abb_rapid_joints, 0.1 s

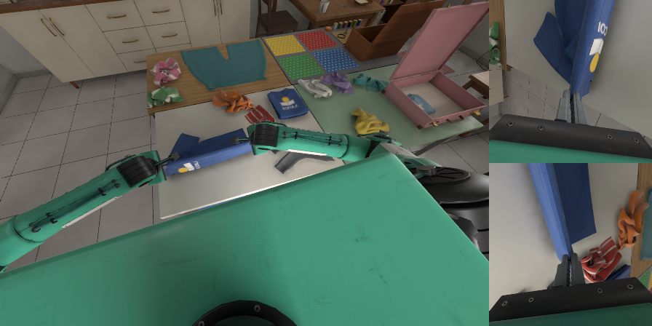R joints 34 44 -63 127 21 -87 -22, 503 -178 910, 53 0 -85, 85 0 53, 4. L joints 43 51 -73 127 24 -80 -15, 502 204 909, 54 0 -84, -84 0 -54, 4. Torso joints 726. Base. Head -18 62. Camera 116 -19 1498, 45 -14 -88, -30 -95 0
T_ROB_R: MoveAbsJ [34.4,44.4,-62.5,126.6,21.1,-86.7,-22.2], vmax, fine, tool0;
T_ROB_R: g_MoveTo 3.9;
T_ROB_L: MoveAbsJ [43.2,51.4,-73.1,127.5,24.0,-80.1,-15.4], vmax, fine, tool0;
T_ROB_L: g_MoveTo 3.9;
Set_torso [726.1];
Set_base [0.0,0.0,0.0];
Set_head [-17.8,61.9];

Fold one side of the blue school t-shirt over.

T_ROB_R: MoveAbsJ [31.2,45.1,-64.2,127.5,17.3,-85.2,-20.4], vmax, fine, tool0;
T_ROB_R: g_MoveTo 5.7;
T_ROB_L: MoveAbsJ [40.0,52.1,-74.7,128.4,19.8,-79.1,-13.5], vmax, fine, tool0;
T_ROB_L: g_MoveTo 0.0;
